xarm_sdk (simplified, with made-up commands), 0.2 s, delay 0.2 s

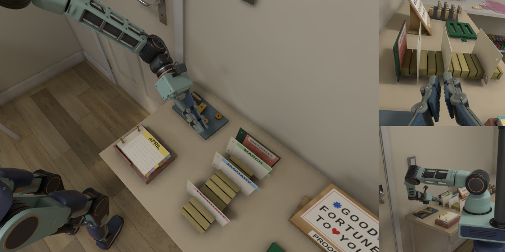R 390 -500 113, -50 -76 -43, -86 35 38, 8. Base. Camera 56 -579 676, 49 17 -86, 35 -94 2
arm.set_servo_cartesian([389.7, -500.0, 112.9, 138.4, -55.3, -76.0])
arm.set_gripper_position(49)
base.move(0.0, 0.0, 0.0)

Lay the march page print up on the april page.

arm.set_servo_cartesian([400.8, -558.6, 90.0, 167.8, -60.2, -102.9])
arm.set_gripper_position(55)
base.move(-0.1, -0.1, 0.0)
